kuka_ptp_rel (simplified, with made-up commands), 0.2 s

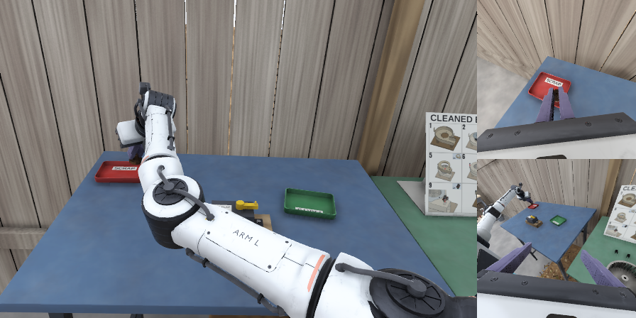R joints 70 40 -18 135 -80 89 45, 334 -54 247, 31 78 -54, 77 -54 -33, 128. L joints 89 80 -73 48 62 -61 -155, 464 864 88, 40 57 -72, 82 -57 0, 12. Torso joints 249. Camera -232 334 520, 84 28 -46, 34 -94 6

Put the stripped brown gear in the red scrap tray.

R: PTP_REL {A1 -0.10, A2 0.01, A3 -0.03, A4 0.06, A5 -0.07, A6 -0.04, A7 -0.03}
L: PTP_REL {A1 2.06, A2 -3.91, A3 -4.72, A4 -10.03, A5 3.43, A6 5.31, A7 -3.70}
L: GRIP(0.1)
